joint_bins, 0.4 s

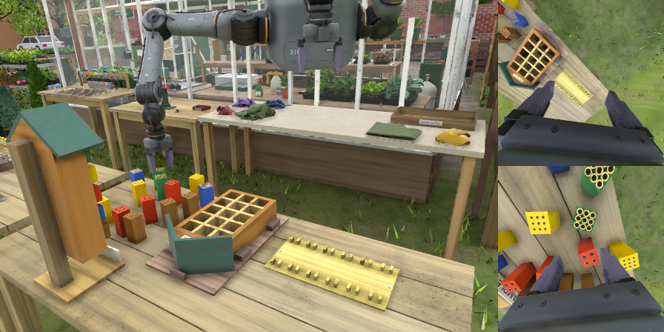R joints 66 111 -120 107 -37 -5 40, 118 -600 158, 0 0 -100, -67 75 0, 68. L joints 143 4 -110 117 -50 40 -152, 318 -40 527, 0 0 -100, 0 100 0, 94. Torso joints 735. Base. Camera 1383 -300 657, -93 3 -38, 5 100 -5

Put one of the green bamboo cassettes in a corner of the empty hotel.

139 136 106 117 139 134 166 185 128 128 128 128 128 128 128 255 128 128 128 128
